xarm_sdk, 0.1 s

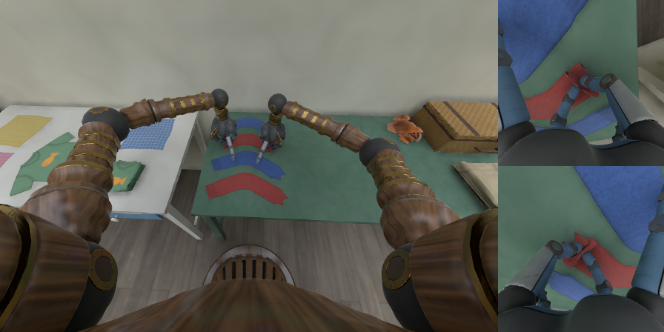R 724 -119 819, 0 0 -100, 53 85 0, 8, tips 0 -11 179, 146 0 157, 0 17 178, -146 0 157. L 760 133 819, 0 0 -100, -35 94 0, 8, tips 0 12 178, 146 0 157, 0 -16 178, -146 0 158. Base. Head 0 56. Camera 108 0 1546, 55 0 -83, 1 -100 0
right.set_servo_cartesian([724.4, -118.9, 819.1, -180.0, -0.1, 147.7])
right.set_gripper_position(35)
right.move_thumb(0.0, -10.9, 178.8)
right.move_index(146.2, 0.0, 157.2)
right.move_middle(0.0, 16.8, 178.4)
right.move_ring(-146.4, 0.1, 157.3)
left.set_servo_cartesian([759.8, 133.4, 819.0, -179.8, 0.0, -159.6])
left.set_gripper_position(33)
left.move_thumb(0.0, 11.7, 178.3)
left.move_index(146.0, -0.1, 157.2)
left.move_middle(0.0, -15.6, 178.5)
left.move_ring(-145.7, -0.2, 157.8)
base.move(0.0, 0.0, 0.0)
head.move(0.3, 56.1)

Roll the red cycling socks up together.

right.set_servo_cartesian([726.4, -115.7, 815.2, -180.0, -0.1, 147.7])
right.set_gripper_position(1)
right.move_thumb(0.0, -5.8, 178.7)
right.move_index(146.8, 0.0, 156.5)
right.move_middle(0.0, 12.7, 178.3)
right.move_ring(-145.6, 0.1, 158.1)
left.set_servo_cartesian([760.7, 130.1, 815.1, -179.8, -0.1, -159.6])
left.set_gripper_position(7)
left.move_thumb(0.0, 8.3, 178.8)
left.move_index(146.3, -0.1, 157.0)
left.move_middle(0.0, -11.5, 178.9)
left.move_ring(-145.9, -0.2, 157.6)
base.move(0.0, -0.1, 0.0)
